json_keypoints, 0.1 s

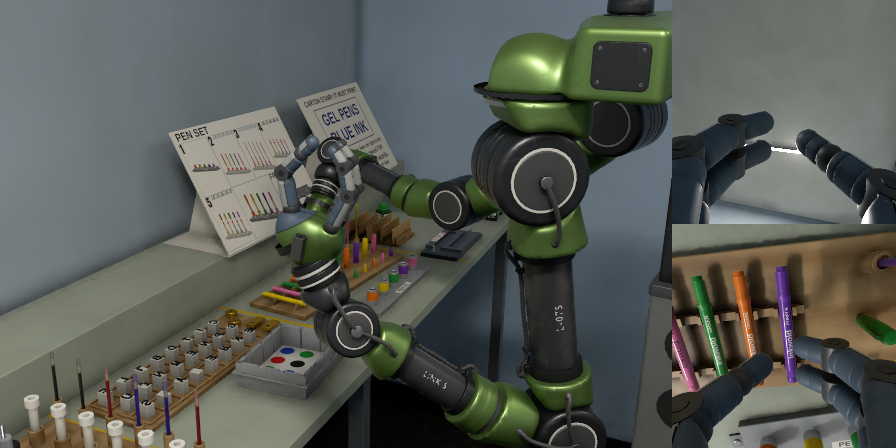R 729 -249 931, 0 0 -100, 2 -100 0, 15, tips 0 -17 146, 12 15 146, -12 15 146. L 277 387 1348, -22 2 98, 95 23 21, 16, tips 0 17 145, 12 -16 146, -12 -16 147. Base. Camera -247 1141 1545, 53 -79 -30, -83 -56 0
{"right": {"points": [729.6, -248.6, 1050.6, 728.7, -231.2, 930.6, 729.5, -266.2, 930.7], "thumb": [0.0, -16.7, 145.7], "index": [11.5, 15.4, 146.3], "middle": [-11.5, 15.4, 146.3]}, "left": {"points": [303.3, 384.2, 1230.8, 293.8, 390.6, 1351.6, 259.7, 382.4, 1344.0], "thumb": [0.0, 17.2, 145.0], "index": [11.5, -15.8, 146.4], "middle": [-11.5, -15.9, 146.6]}, "base": [0.0, 0.0, 0.000]}

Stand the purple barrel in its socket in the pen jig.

{"right": {"points": [731.4, -251.8, 1019.6, 730.4, -234.2, 899.6, 731.4, -269.6, 899.7], "thumb": [0.0, -16.9, 145.8], "index": [11.5, 15.7, 146.4], "middle": [-11.5, 15.7, 146.4]}, "left": {"points": [303.6, 383.8, 1230.8, 294.2, 390.4, 1351.6, 260.0, 382.1, 1344.0], "thumb": [0.0, 17.4, 145.1], "index": [11.5, -16.1, 146.5], "middle": [-11.5, -16.1, 146.7]}}
